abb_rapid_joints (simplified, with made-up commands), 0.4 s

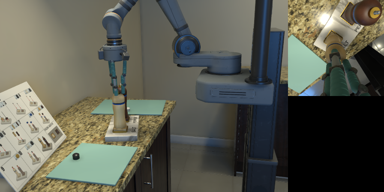R joints -3 -15 16 122 -13 49 2, 497 103 208, 0 0 -100, 5 -100 0, 31. Torso joints 918. Base. Camera 35 1196 512, 29 -92 -27, -96 -29 -4
MoveAbsJ [-3.3,-15.0,16.1,121.5,-12.8,49.5,2.2], v10, fine, tool0;
g_MoveTo 30.7;
Set_torso [918.2];
Set_base [0.0,0.0,0.0];

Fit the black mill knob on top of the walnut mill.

MoveAbsJ [-5.7,-15.3,14.2,113.8,-16.3,60.9,1.3], v150, fine, tool0;
g_MoveTo 45.5;
Set_base [0.0,-0.1,0.0];
